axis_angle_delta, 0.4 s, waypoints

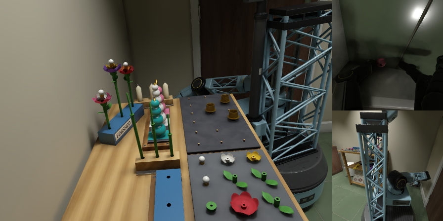R 632 660 29, 1 23 -97, -99 11 2, 62, tips 0 -44 176, 30 125 157, 0 41 178, -30 121 160. Base. Camera -1029 951 1252, 86 -24 -46, -32 -94 -10

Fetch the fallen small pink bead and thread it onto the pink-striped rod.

position: -1.0 0.4 0.0; gripper: 6.2; thumb: 0.0 0.0 0.0; index: 0.0 0.0 0.0; middle: 0.0 0.0 0.0; ring: 0.0 0.4 -0.4
base: 0.0 0.0 0.0
